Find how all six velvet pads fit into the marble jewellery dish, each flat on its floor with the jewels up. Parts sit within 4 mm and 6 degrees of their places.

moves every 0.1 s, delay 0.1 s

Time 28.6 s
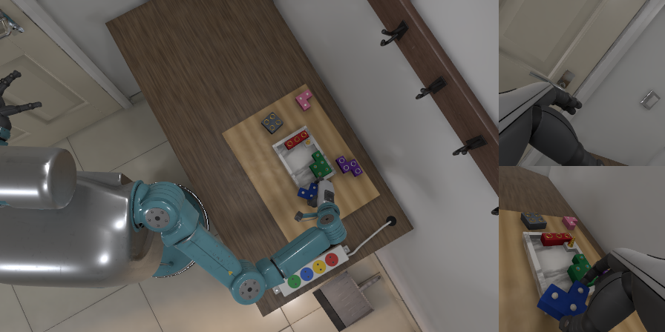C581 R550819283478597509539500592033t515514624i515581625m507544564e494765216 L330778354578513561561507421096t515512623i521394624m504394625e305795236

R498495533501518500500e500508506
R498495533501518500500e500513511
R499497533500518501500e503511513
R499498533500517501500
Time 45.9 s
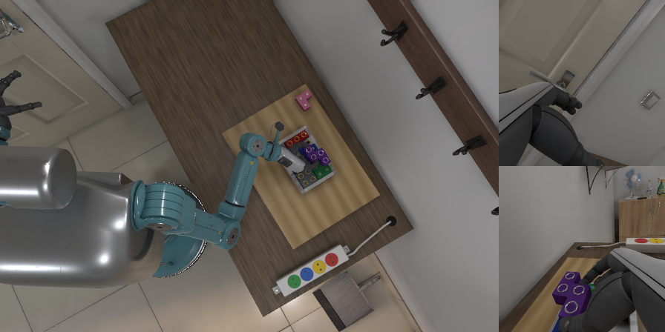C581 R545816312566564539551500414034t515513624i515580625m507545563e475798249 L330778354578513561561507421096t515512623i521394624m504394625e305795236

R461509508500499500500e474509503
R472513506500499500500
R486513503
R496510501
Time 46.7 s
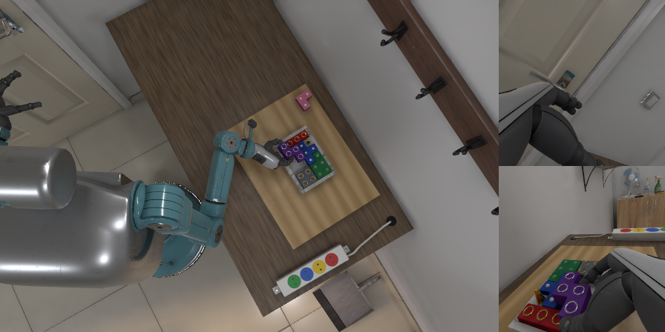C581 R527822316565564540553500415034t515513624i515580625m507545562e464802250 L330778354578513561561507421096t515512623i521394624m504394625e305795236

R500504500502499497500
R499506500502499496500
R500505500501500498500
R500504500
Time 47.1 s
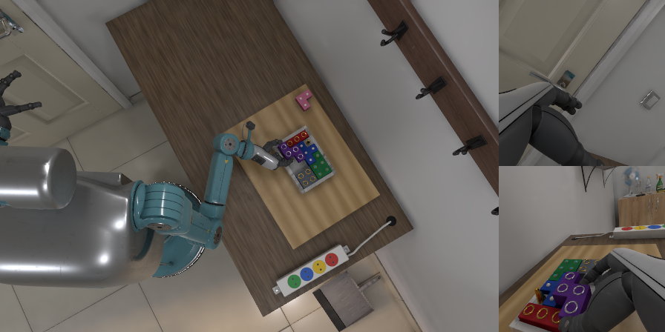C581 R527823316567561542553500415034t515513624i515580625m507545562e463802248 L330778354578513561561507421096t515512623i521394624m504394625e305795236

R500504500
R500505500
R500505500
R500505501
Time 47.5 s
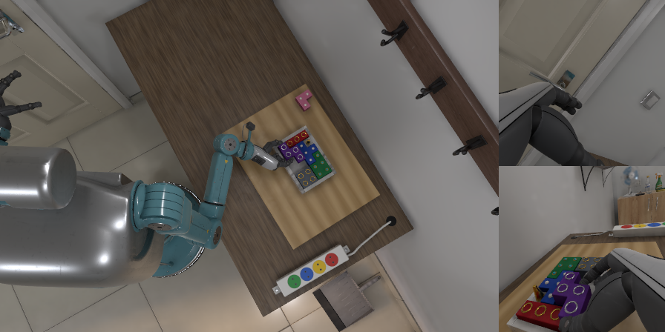C581 R528825316567561542553500415034t515513624i515580625m507545562e463802249 L330778354578513561561507421096t515512623i521394624m504394625e305795236

R500504500
R500504500
R500505499
R500505500
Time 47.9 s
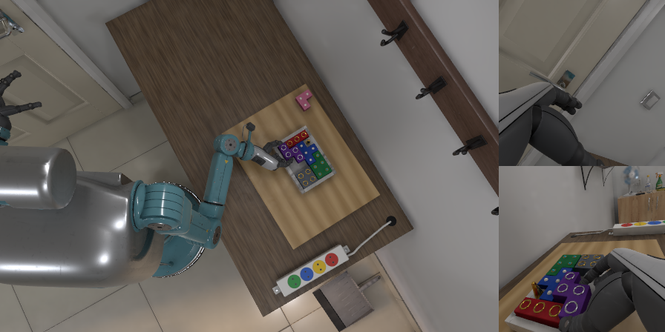C581 R528827316567561542553500415034t515513624i515580625m507545562e462802249 L330778354578513561561507421096t515512623i521394624m504394625e305795236

R500505500
R499504501
R498503503
R498501504500501500500
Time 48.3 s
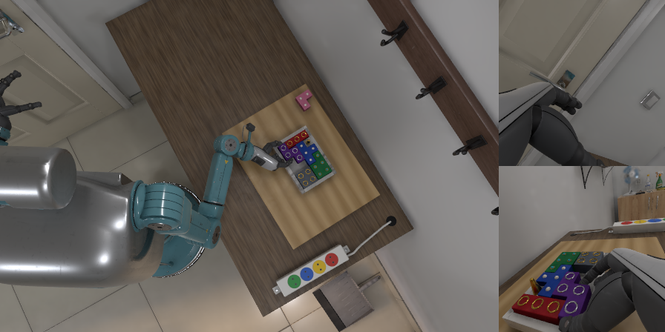C581 R527829316567561542553500415034t515513624i515580625m507545562e462802249 L330778354578513561561507421096t515512623i521394624m504394625e305795236

hold
hold
hold
R500500500t501508499i501492499
R500501500t500501500i500499500
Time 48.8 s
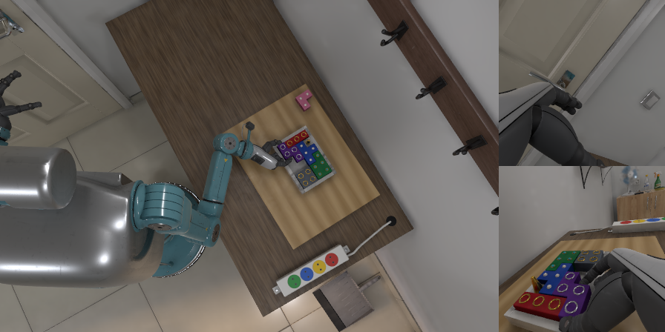C581 R527829317568561542552500415034t515513624i515580625m507545562e462803250 L330778354578513561561507421096t515512623i521394624m504394625e305795236

Rt500499500i500501500
R500499500t500499500i500501500
R501494501t500498500i500501500
R502489504t500497500i500502500e506499503
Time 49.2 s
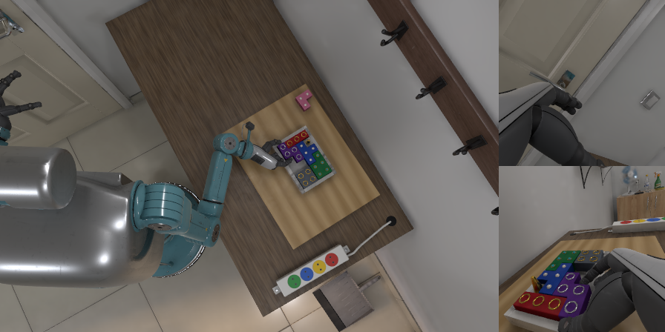C581 R527829317568561542552500415037t515511624i515582625m507545562e462803250 L330778354578513561561507421096t515512623i521394624m504394625e305795236

R506485515500499500500t500493500i500507500m500499503e511500514
R511485527t500495500m500499506e513501527
R516488539499499501500i500504500e514500539
R518491545499499501500m500500506e515496545
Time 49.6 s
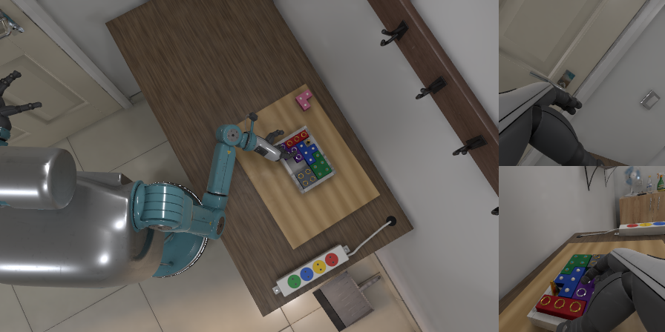C581 R530823325567561542553500415045t515506624i515588625m507544567e465803256 L330778354578513561561507421096t515512623i521394624m504394625e305795236

R519494548499498501500m500500506e515493547
R520496548499498502500
R520499549499498502500i501500500
R519502548500498501500m500500501
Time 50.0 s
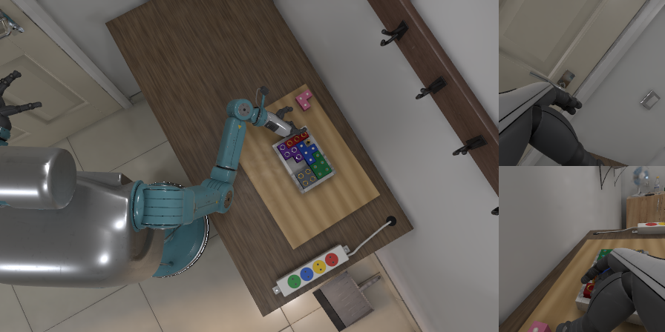C581 R539821346565563542555500416046t515505624i515589625m507544573e471800276 L330778354578513561561507421096t515512623i521394624m504394625e305795236

R516507542500498501500
R514511534
R508513520
R503512508
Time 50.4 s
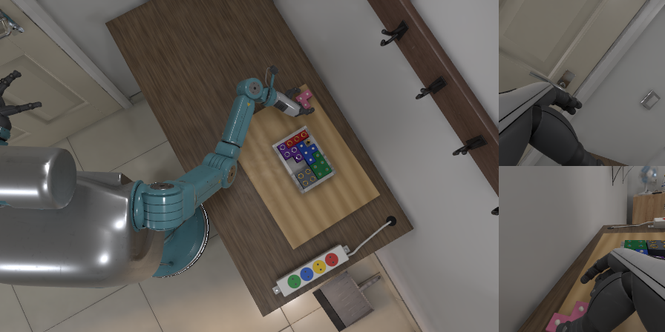C581 R546825362564564543556500417046t515505624i515588625m507544574e474793295 L330778354578513561561507421096t515512623i521394624m504394625e305795236

R500508502500499501500
hold
hold
hold
R500505499t500502500i500498500
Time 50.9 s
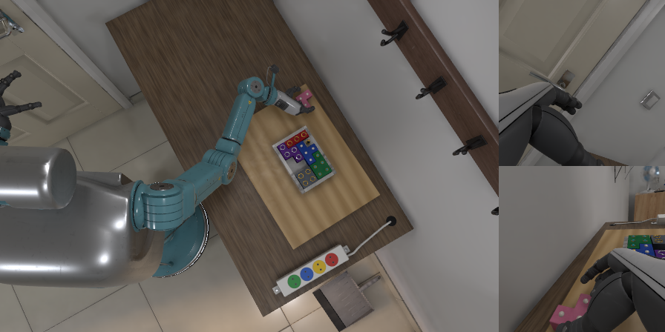C581 R546827364563565543557500418046t515505624i515588625m507544574e474791297 L330778354578513561561507421096t515512623i521394624m504394625e305795236

R499509500t500507500i500493500m500500499
R499511500t500502500i500498500m500500501
R500511500
R500508500
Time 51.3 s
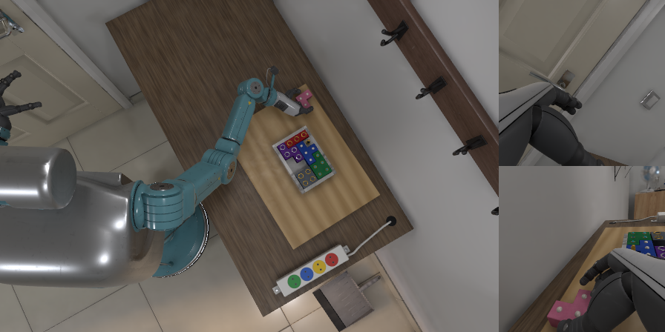C581 R545830363563565543557500418040t515509624i515584625m507544574e474791298 L330778354578513561561507421096t515512623i521394624m504394625e305795236

R500505500
hold
R500501500
hold
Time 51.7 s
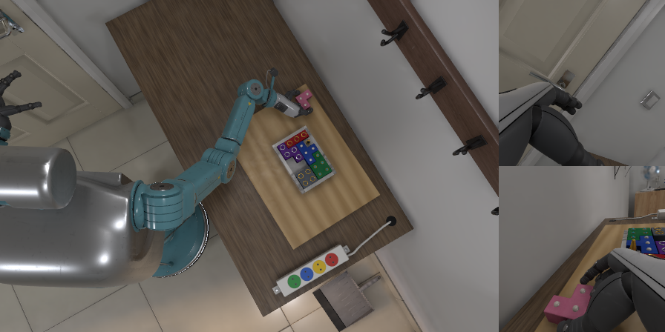C581 R546833363563565543557500418042t515508624i515586625m507544575e473791298 L330778354578513561561507421096t515512623i521394624m504394625e305795236

hold
Rt500502500i500497500
Rt500504500i500495500
Rt500504500i500495500
Rt500504500i500495500
Rt500504500i500495500
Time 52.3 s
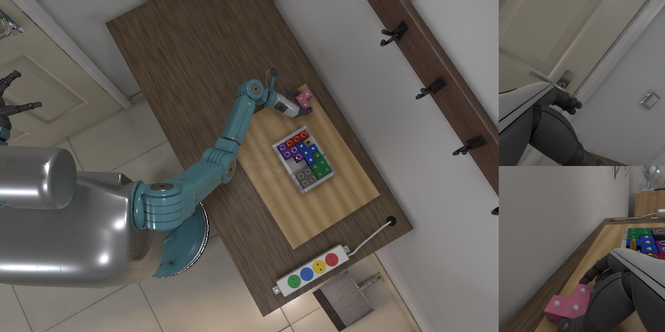C581 R545833363563565543557500418038t515510624i515582625m507544575e473791298 L330778354578513561561507421096t515512623i521394624m504394625e305795236

Rt500502500i500498500
Rt500507500i500493500m500500498
Rt501512499i501488499m500500497
Rt501513499i501487499m500500497
Rt501515498i501486498m500500497e494501502
Rm500500497e485502506
R500500501m500500497e480503509
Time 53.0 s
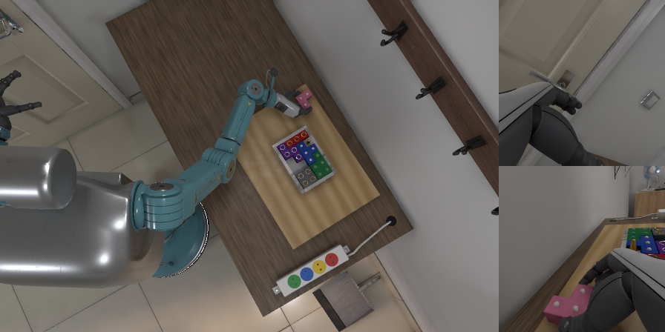C581 R546833363563565543557500418034t515512624i515579626m507544571e473791299 L330778354578513561561507421096t515512623i521394624m504394625e305795236

Rm500500497e479502510
Re479500511
Rm500500497e480497512
Re481496512
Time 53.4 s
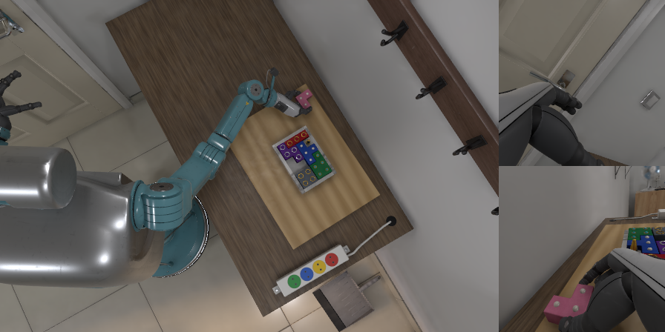C581 R546833364563565544557500418034t515513624i515579626m507544567e464792303 L330778354578513561561507421096t515512623i521394624m504394625e305795236

Rt501514499m500500497e482495513
Re484493513
R500495499
R500490498500499499500m500501499
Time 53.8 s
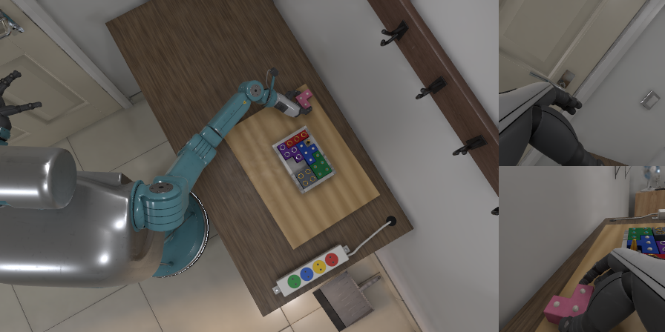C581 R546833364563565544557500418034t515512624i515579626m507544564e457790308 L330778354578513561561507421096t515512623i521394624m504394625e305795236

R500483492500495499500
R499479486500490500500e484516479
R499479479500486500500e487521467
R500482476500484500500e494523459
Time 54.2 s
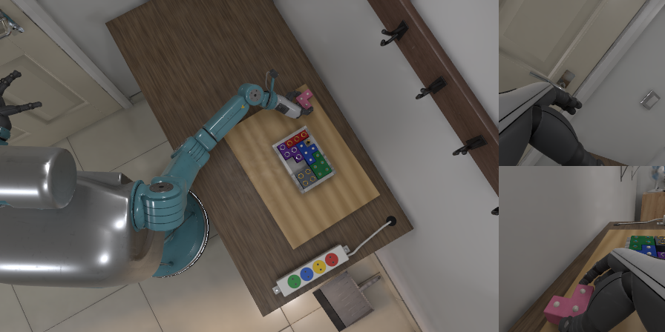C581 R545827361559565548563500422035t515512624i515579626m507545563e451793304 L330778354578513561561507421096t515512623i521394624m504394625e305795236

R500486474500482500500e501521454
R499488475500482500500e501517456
R499489475501482500500e502513458
R500490475501482500500
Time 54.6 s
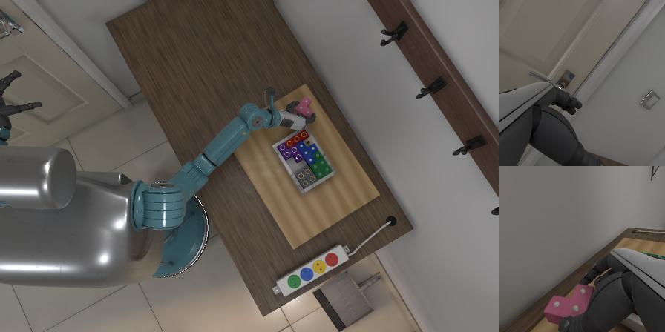C581 R545820350546565561580500440035t515512624i515579626m507545563e450802286 L330778354578513561561507421096t515512623i521394624m504394625e305795236

R500491475500482499500
R500492475500482499500
R500493475500482500500
R500494475500481501500
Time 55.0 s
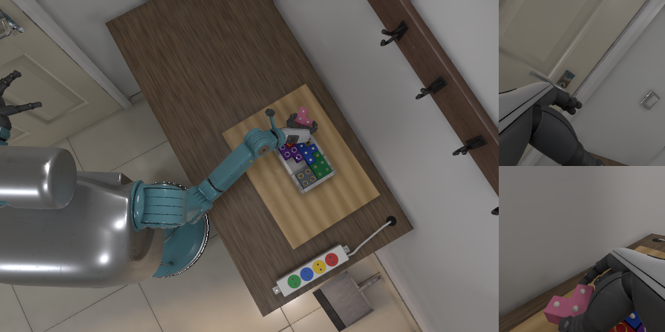C581 R544816340529564571593499463035t515512624i515579626m507545563e455805267 L330778354578513561561507421096t515512623i521394624m504394625e305795236

R499495476500481501500
R499495476501482500500
R500495476501482500500
R500495476500482501500
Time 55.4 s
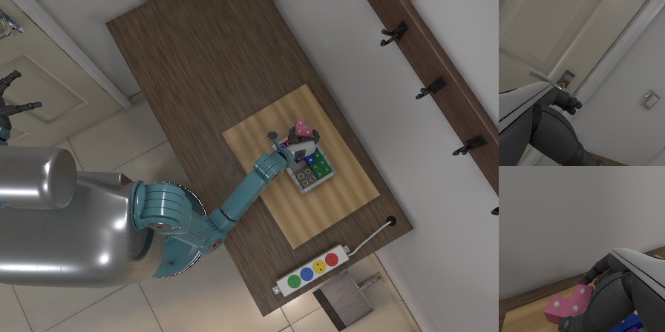C581 R543814330509564576599499489035t515512624i515579626m507545563e465800243 L330778354578513561561507421096t515512623i521394624m504394625e305795236

R500497476500482501500
R499498476500482501500e533452451
R499499476501481501500e536443456
R499500476500482501500e535441466
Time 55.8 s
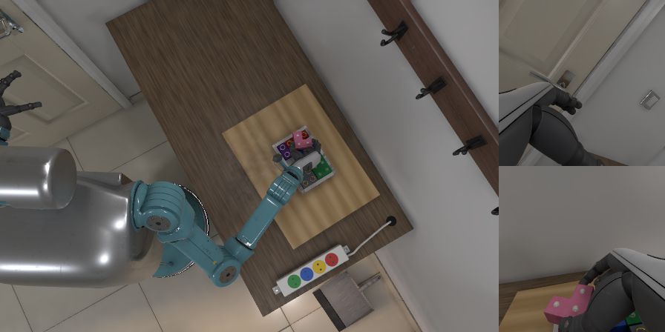C581 R542813320488565575599500516035t515512624i515579626m507545563e478784222 L330778354578513561561507421096t515512623i521394624m504394625e305795236

R500502478500484500500e527452479
R500504481500486500500e514474491
R501507482500488501500e501497499
R500514484501488501500e493516506
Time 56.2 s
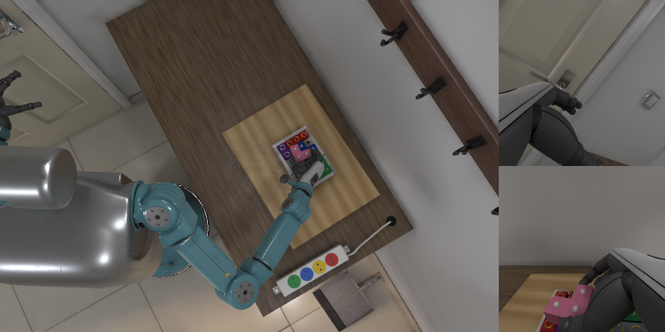C581 R541814310470565570592500539035t515512624i515579626m507545563e489765212 L330778354578513561561507421096t515512623i521394624m504394625e305795236

R499519488501489500500
R498518494501493500500
R499512498
R499507499
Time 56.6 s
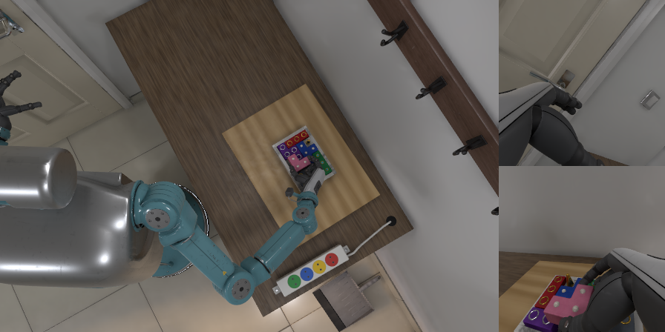C581 R541820305460564566586500552035t515512624i515579626m507545563e486772215 L330778354578513561561507421096t515512623i521394624m504394625e305795236

hold
hold
hold
hold
R500503500
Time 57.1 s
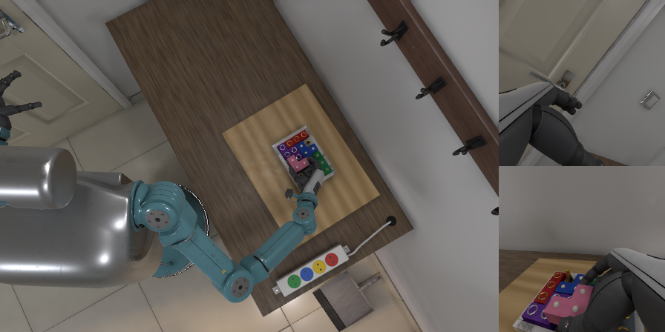C581 R540822305460564566585500552035t515512624i515579626m507545563e486774216 L330778354578513561561507421096t515512623i521394624m504394625e305795236

R501505500501500499500
R501505500
R500504500
R500504500
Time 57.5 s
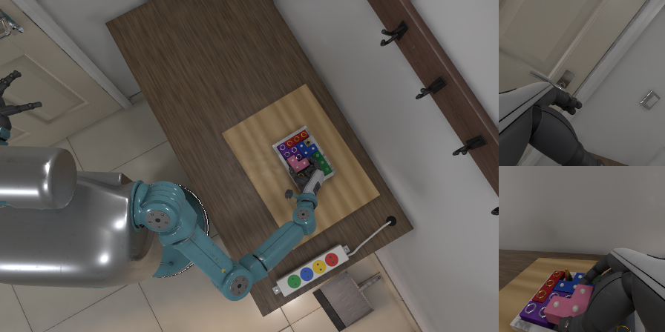C581 R541824305460564566585499552035t515512624i515579626m507545563e485775217 L330778354578513561561507421096t515512623i521394624m504394625e305795236

R500504500
R500504500
R500504500
R500504500
